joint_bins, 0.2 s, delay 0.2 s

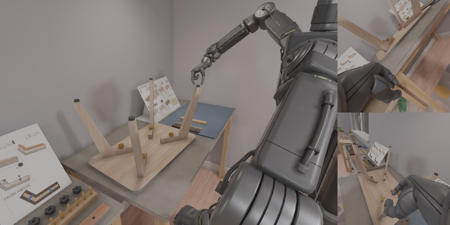R joints -39 135 7 99 9 34 124, 506 -266 362, -22 38 -90, 87 50 0, 18, tips 12 18 105, 13 61 105, 6 36 62, -8 34 54, -18 33 48. L joints 26 69 -101 106 -56 -40 124, 303 285 11, 19 -5 -98, -93 29 -20, 13, tips 13 -27 104, 17 -52 106, 3 -52 105, -11 -52 102, -23 -54 92. Torso joints 850. Base. Camera 142 670 605, 47 -79 -39, -86 -51 -1

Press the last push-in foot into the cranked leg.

128 128 128 128 128 128 128 58 128 128 128 128 128 128 128 128 128 128 127 129 128 128 128 128 128 128 128 128 128 128 40 128 128 128 128 128 128 128 128 128 128 128 128 128 128 128 128 128 128 128
